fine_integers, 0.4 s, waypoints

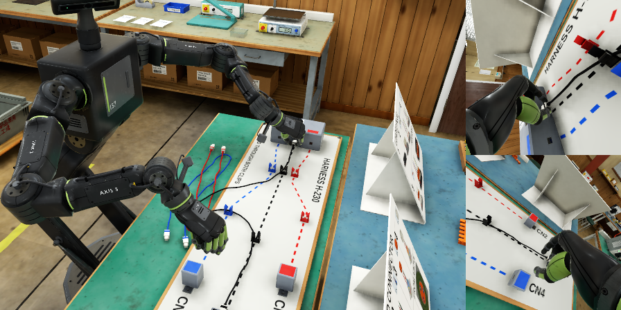R 545 -382 144, -1 -1 -100, 100 0 -1, 19, tips 15 23 125, 15 71 125, 6 44 74, -10 40 66, -22 39 59. L 621 284 54, 2 52 -86, -100 -3 -4, 3, tips 16 -33 124, 17 -57 125, 6 -45 63, -10 -43 56, -22 -42 51. Base. Camera 812 -1034 884, -25 79 -56, 95 32 2
54539,-38183,14426,-22211,-22175,227,1882,1494,2326,12477,1490,7059,12522,618,4356,7387,-1023,4006,6571,-2169,3869,5947,62054,28419,5389,-19472,18609,4989,305,1618,-3308,12377,1668,-5733,12512,643,-4493,6270,-1008,-4339,5609,-2200,-4203,5054,0,0,0

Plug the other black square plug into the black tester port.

54572,-38209,14396,-22210,-22173,227,1892,1482,2333,12480,1457,7068,12511,650,4395,7352,-1028,3998,6575,-2142,3867,5942,61831,28694,5277,-19482,18615,5012,0,1833,-4992,11785,1904,-4083,11863,641,-4495,6264,-1020,-4361,5604,-2164,-4204,5044,-10,-6,-3
